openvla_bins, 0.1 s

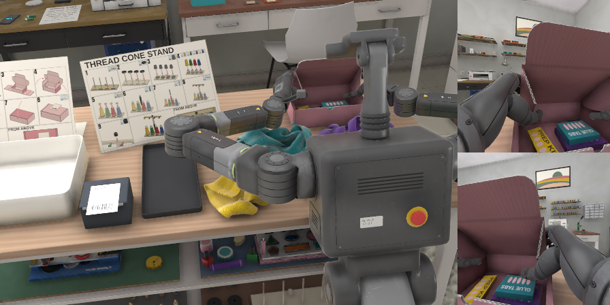R 393 -229 1658, -71 13 69, 8 -96 27, 67, tips 15 4 125, 21 87 125, 4 87 125, -13 87 122, -27 88 109. L 245 -218 1654, 68 1 73, 27 93 -26, 44, tips 14 -19 124, 21 -77 125, 4 -79 125, -12 -81 122, -27 -79 109. Base. Camera 856, -5 -83 -56

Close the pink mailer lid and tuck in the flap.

129 128 128 128 128 128 204 128 126 128 128 130 128 128 130 128 128 130 128 128 129 127 128 128 128 128 128 128 77 128 128 128 128 128 128 128 128 128 128 128 128 128 128 128 128 128 128
